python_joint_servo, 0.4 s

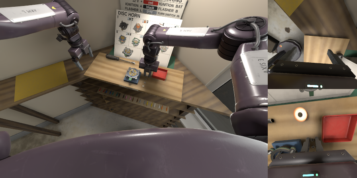R joints 95 23 -113 78 -70 8 -12, 550 -134 30, 0 0 -100, -40 -92 0, 19. L joints 108 22 -130 61 -68 30 15, 625 248 114, 0 0 -100, 92 -39 0, 110. Torso joints 755. Base. Camera 125 -5 589, 50 -5 -86, -9 -100 0
right.servo_j([1.652, 0.407, -1.979, 1.353, -1.214, 0.145, -0.205])
right.gripper.move(0.019)
left.servo_j([1.885, 0.392, -2.273, 1.059, -1.191, 0.524, 0.265])
left.gripper.move(0.110)
torso.move(0.755)
base.move(0.000, 0.000, 0.000)

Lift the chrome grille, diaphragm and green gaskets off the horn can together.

right.servo_j([1.652, 0.402, -1.978, 1.350, -1.215, 0.146, -0.205])
right.gripper.move(0.018)
